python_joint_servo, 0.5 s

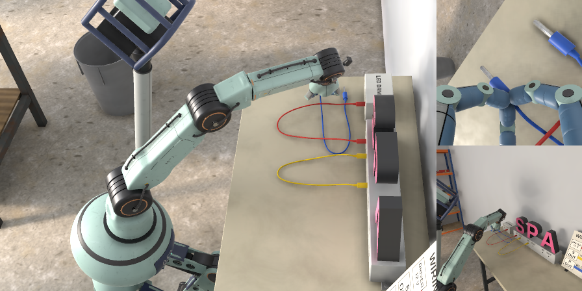R joints -40 31 53 22 78 101, 438 485 901, -23 48 -85, 35 -77 -53, 2, tips 0 -8 129, 8 3 132, -9 3 132. Torso joints 11. Base. Camera 813 -894 2227, -33 60 -73, 93 35 -14
arm.servo_j([-0.705, 0.535, 0.932, 0.390, 1.362, 1.762])
arm.gripper.move(0.002)
arm.move_thumb(0.000, -0.008, 0.129)
arm.move_index(0.008, 0.003, 0.132)
arm.move_middle(-0.009, 0.003, 0.132)
torso.move(0.011)
base.move(0.000, 0.000, 0.000)

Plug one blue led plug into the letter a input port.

arm.servo_j([-0.760, 0.339, 1.268, 0.373, 1.118, 1.912])
arm.gripper.move(0.000)
arm.move_thumb(0.000, -0.001, 0.126)
arm.move_index(-0.008, -0.004, 0.121)
arm.move_middle(0.006, -0.003, 0.122)
